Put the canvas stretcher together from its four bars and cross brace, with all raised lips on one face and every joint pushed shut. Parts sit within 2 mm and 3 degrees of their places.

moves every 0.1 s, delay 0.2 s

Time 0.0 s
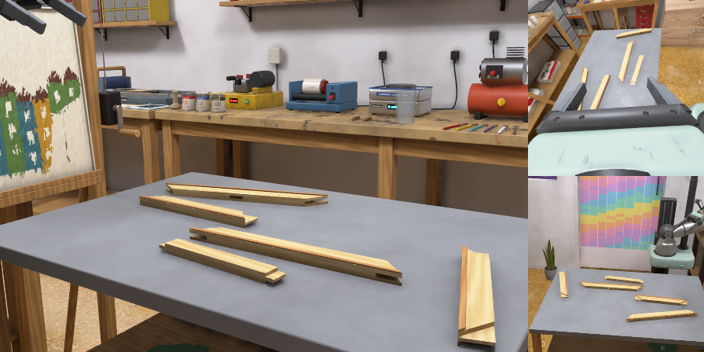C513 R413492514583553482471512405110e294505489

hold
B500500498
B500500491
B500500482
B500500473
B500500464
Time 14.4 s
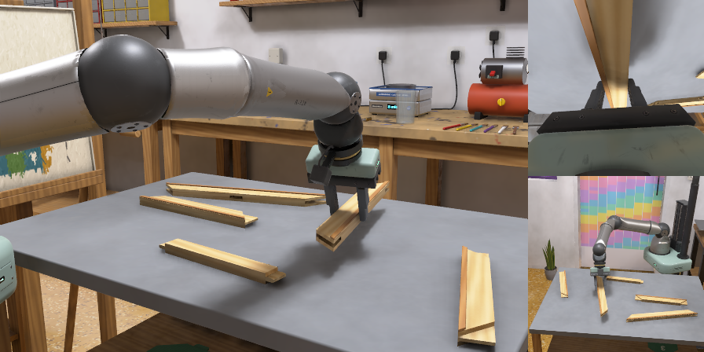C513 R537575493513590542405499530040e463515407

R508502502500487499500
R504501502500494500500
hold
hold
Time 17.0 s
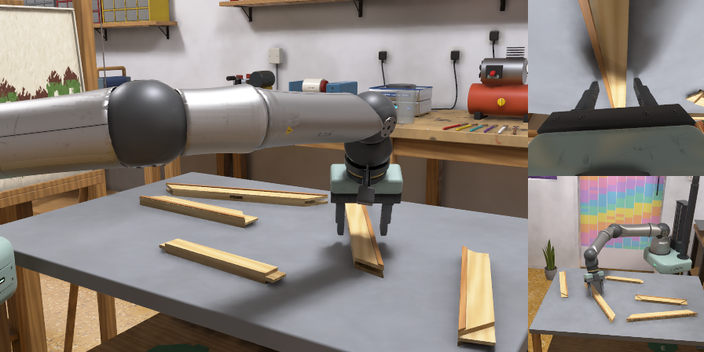C513 R540578491504590544400500509062e465521412

R488485493500512500500e493483477
R481490495500519500500
R475491496500524500500
R472492496500527500500
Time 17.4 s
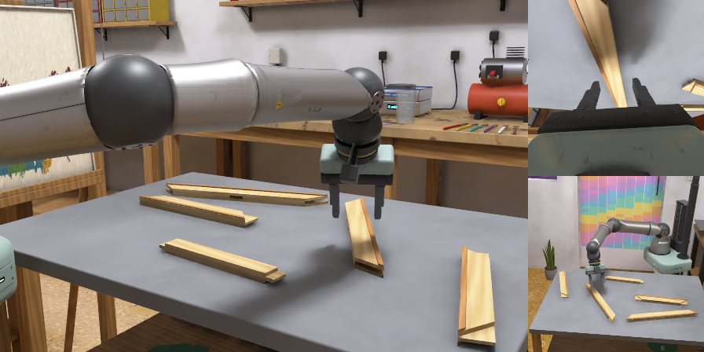C513 R535571488512590542404500527058e462513401

R470494496500528501500
R470495495500529501500e479454498
R470496495500529501500e479455506
R470496495500529501500e478454514
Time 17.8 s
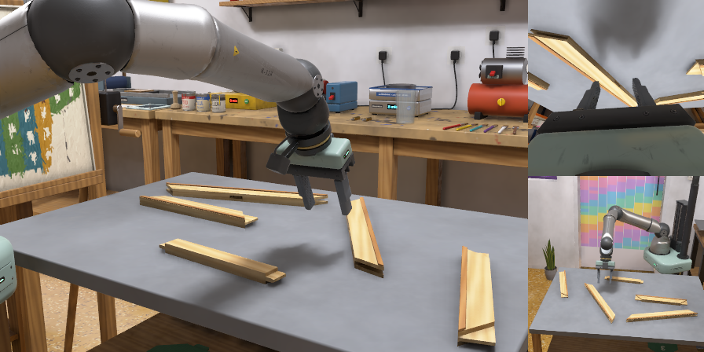C513 R522568486529590533424501564058e453492396

R470497495499529501500e477456521
R469498494500529501500e477461524
R469499494500529501500e478467525
R469500494500529501500e481472526
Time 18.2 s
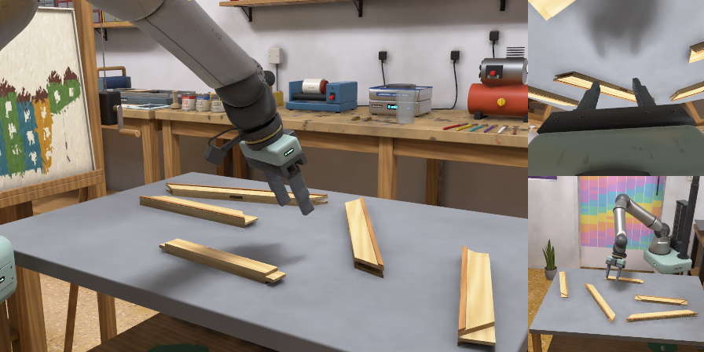C513 R508567484540590518459500591058e442473405

R468501495500529501500e483478525
R468501494500529501500e485482524
R468503494500528501500e488486522
R467504494500528501500e491490521
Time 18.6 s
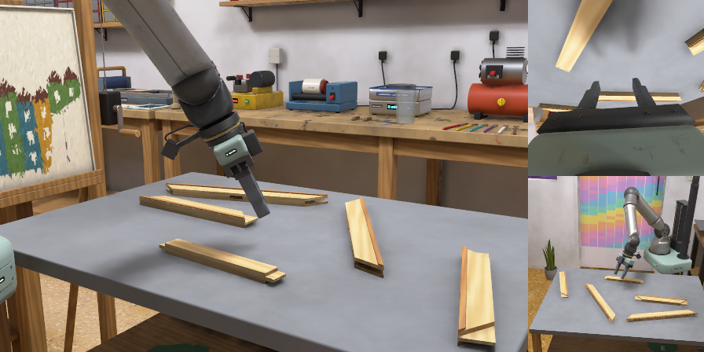C513 R494567481543590500502500600058e434462416

R467505494500529501500e493493520
R467505495500529501500e495496519
R470505496500526501500e497498516
R475505496499521501500e499499512
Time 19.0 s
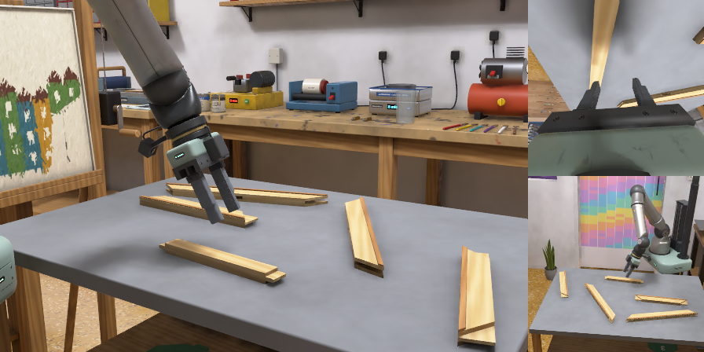C513 R479569478538591482544499590058e431458424

R483504497499514500500e500500508
R491502499500507500500
R497501499
R500500500500501500500
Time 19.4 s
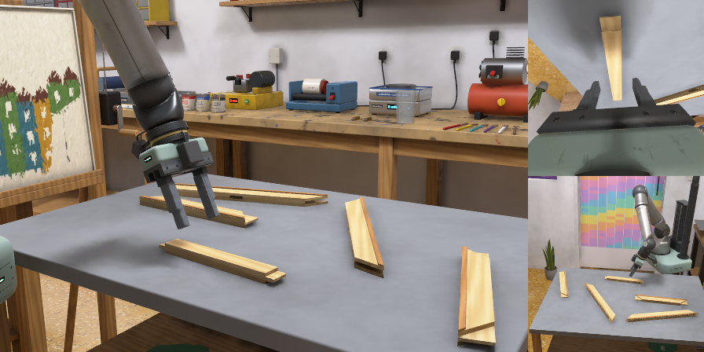C513 R471571477532591473564500577058e430458428

hold
hold
R503502497
R507504494
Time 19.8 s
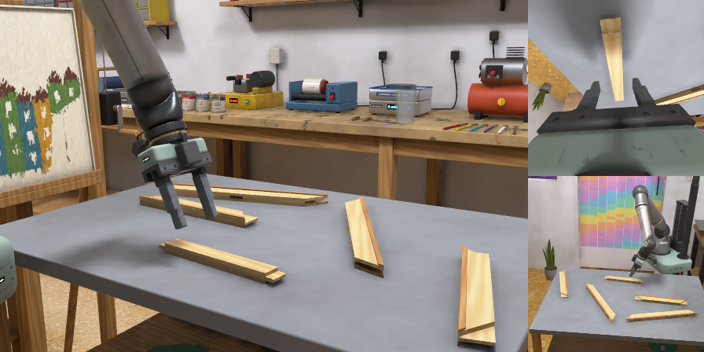C513 R471571477532591473564500576058e430458428

R511509491
R514514488
R513519489
R510521492
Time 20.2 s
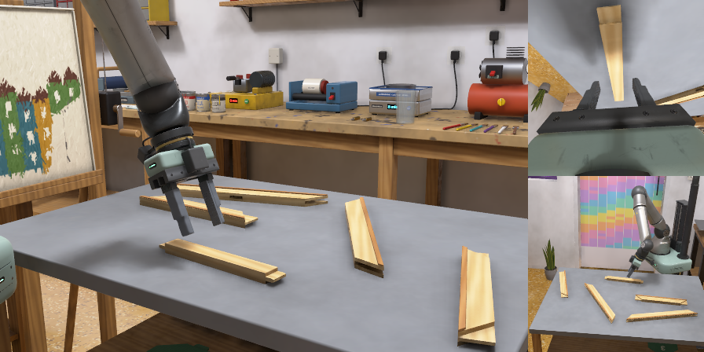C513 R476575473532591473564500576058e433460427

R507519495
R505516495
R503510497
R501505499
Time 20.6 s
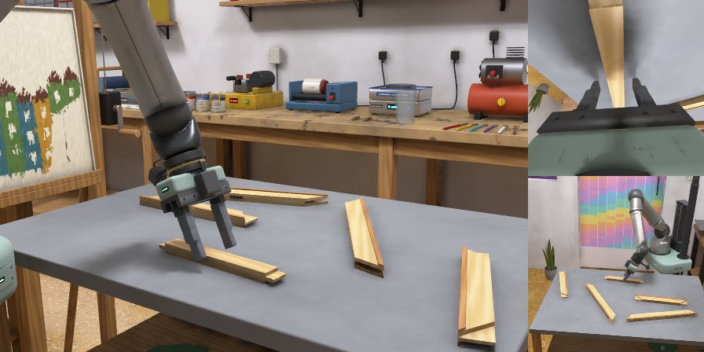C513 R480583470532591473564500576058e438465427

R500502499
hold
hold
R500500500500500500460
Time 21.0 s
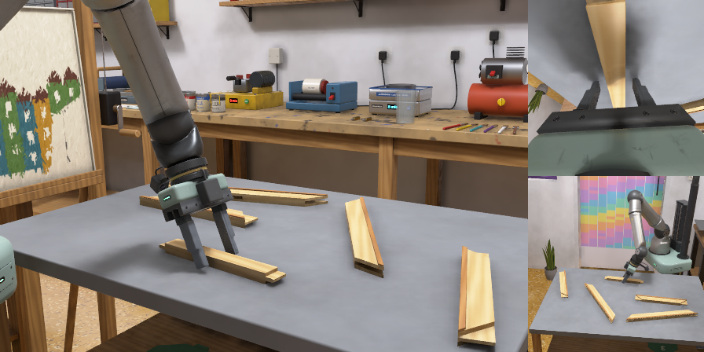C513 R480585470532591473564500577058e439466427

R500500500500500500460e502502497
R500500500500500500462
hold
hold
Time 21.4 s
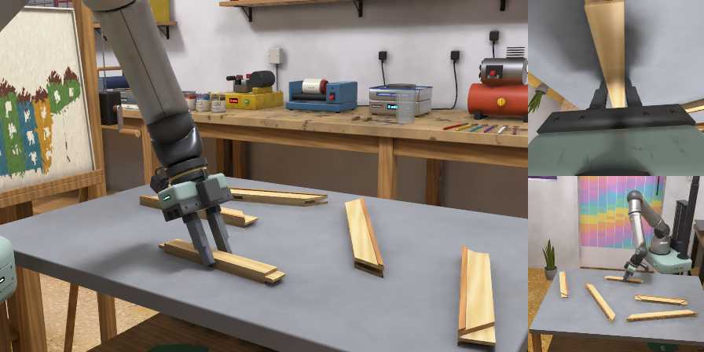C513 R480585470532591473564500576029e439466427

hold
R500496500
R500492500
R500483500
R501476501
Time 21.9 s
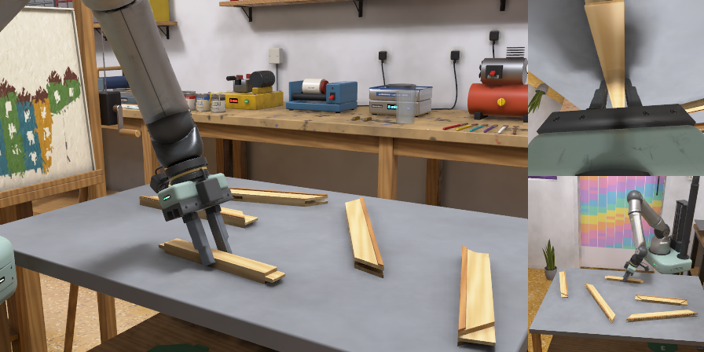C513 R480584470532591473564500577029e438465426

R504477506500497500500
R508482514500493500500
R517489528500487500500e508507504
R524494542500481500500e517516509
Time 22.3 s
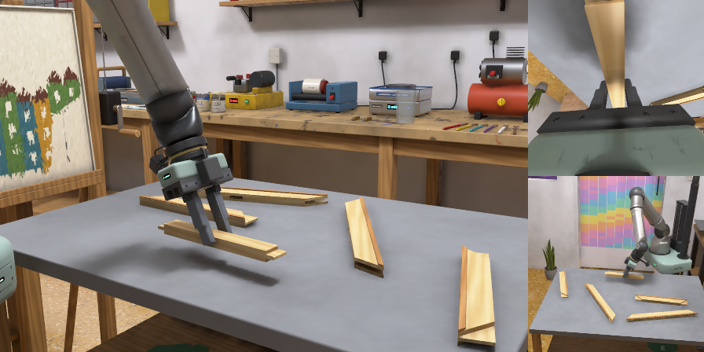C513 R481575472533591474562500579029e433461425

R529500551500477500500e522522514
R530503554500475500500e524525517
R529508551500476500500e523526517
R524510543501480499500e519525516
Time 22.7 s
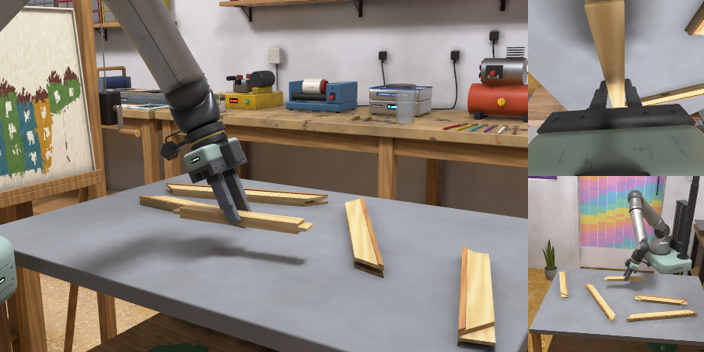C513 R492573491539591485535500593029e443470431

R515508528501487499500
R508504515501493499500
hold
R501500501500499500500
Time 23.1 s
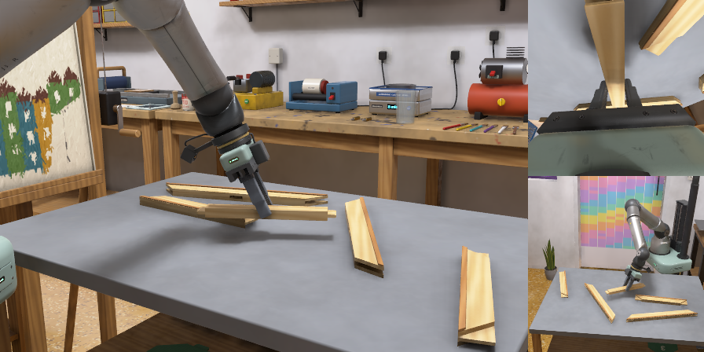C513 R501576506541591495511500599029e448478436

R500500500
hold
hold
R501502500
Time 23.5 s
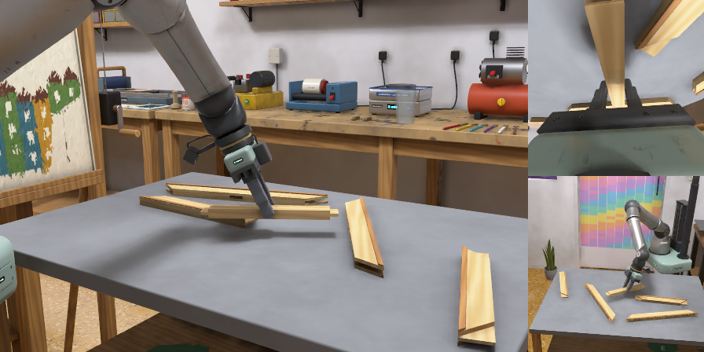C513 R501576507542591496509500600029e449478436

R502504500
R503509500
R504514499
R505516499
R505514500
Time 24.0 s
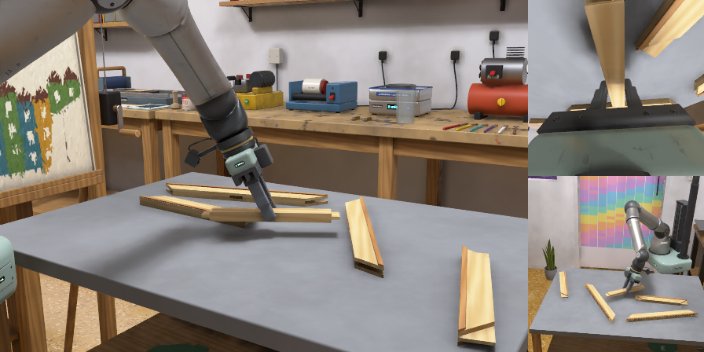C513 R502579507541591496509500600029e450480437

R504510500
R503505500
R504501499
R506501499
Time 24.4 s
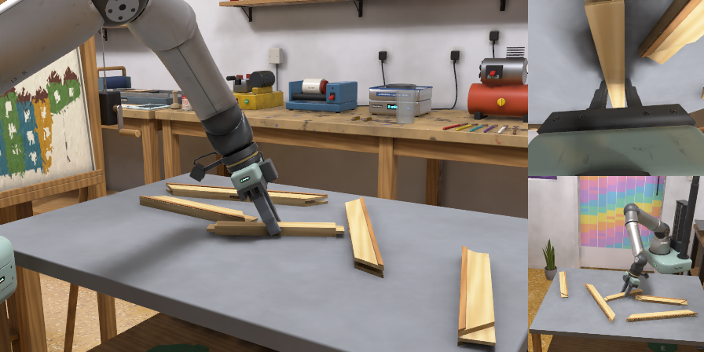C513 R504585507542591496509500600029e452483438

R508501499
R509501499
R509501499e504507497
R508501499
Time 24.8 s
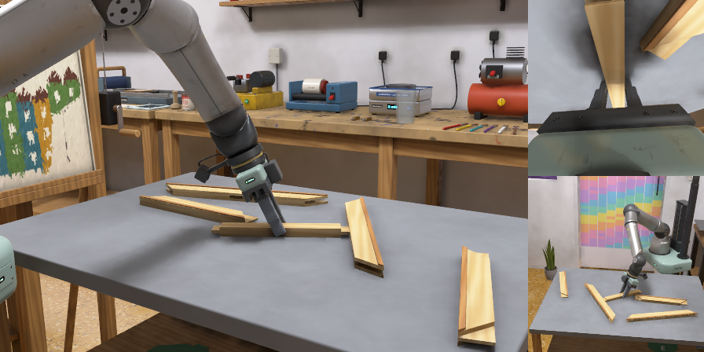C513 R507585507542591496509500600029e452484438

R505501499
R503501500
hold
hold
